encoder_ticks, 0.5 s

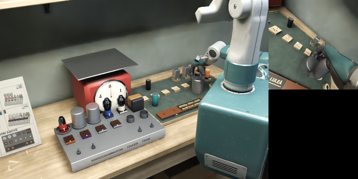R joints 115 112 -118 91 71 -50 15, 359 -654 92, -1 -1 -100, 87 -50 0, 53, tips 15 10 125, 24 77 126, 7 79 125, -10 40 66, -21 39 59. Torso joints 729. Base. Camera -49 640 779, 46 -74 -49, -86 -52 -3
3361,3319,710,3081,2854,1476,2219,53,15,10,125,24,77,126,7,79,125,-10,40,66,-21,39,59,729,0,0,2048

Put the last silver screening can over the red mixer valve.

3362,3345,748,3330,2734,1350,2429,36,15,25,123,23,69,124,7,71,124,-10,40,60,-21,40,54,729,0,0,2048
